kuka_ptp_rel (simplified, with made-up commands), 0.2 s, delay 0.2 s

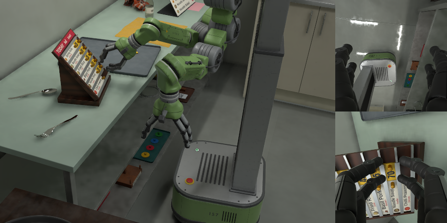R joints -51 7 25 83 118 95 19, 539 154 101, 74 6 -67, -67 3 -74, 27, tips 18 -21 146, 18 22 147, -18 19 146, -18 -18 146. L joints 75 -21 81 54 119 149 -140, 186 584 90, 0 0 -100, 100 -8 0, 126, tips 18 74 147, 18 -74 147, -18 -74 147, -18 74 147. Torso joints 648. Base. Camera -12 1671 927, 15 -82 -56, -98 -21 4

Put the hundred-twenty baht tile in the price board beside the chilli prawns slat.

R: PTP_REL {A1 6.68, A2 -2.29, A3 2.91, A4 1.72, A5 2.57, A6 9.07, A7 -4.03}
R: GRIP(29.4)
L: PTP_REL {A1 0.01, A2 0.14, A3 -0.11, A4 -0.08, A5 0.04, A6 -0.04, A7 0.03}
